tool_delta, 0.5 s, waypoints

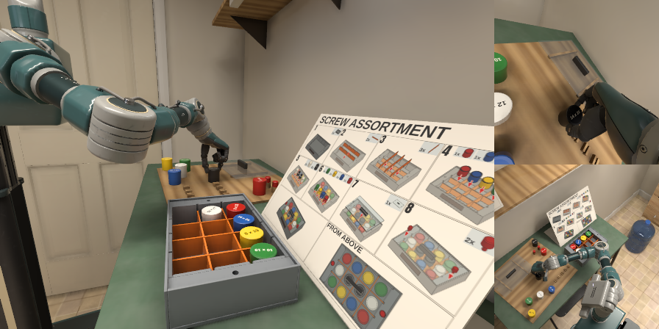R -114 223 817, -1 100 -1, 68 1 73, 24, tips 15 19 124, 15 73 125, 6 43 73, -10 40 65, -22 40 59. Base. Camera 1162, 1 25 97, 100 -3 0

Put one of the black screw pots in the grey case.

R494496455501501500485t501512498i502488498m500500494r500500495l501500496 B500500500
